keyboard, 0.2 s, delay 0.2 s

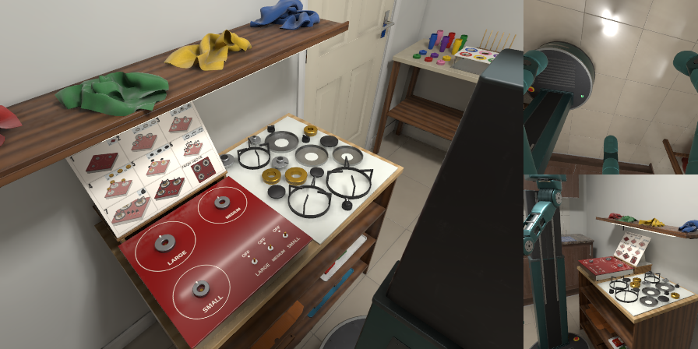R 934 657 445, 0 100 0, 45 0 -89, 135, tips 0 -77 153, 66 38 152, -66 38 152. Base. Camera 834, -4 67 74, 100 6 0

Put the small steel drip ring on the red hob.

> w1 B 3 0 2.9
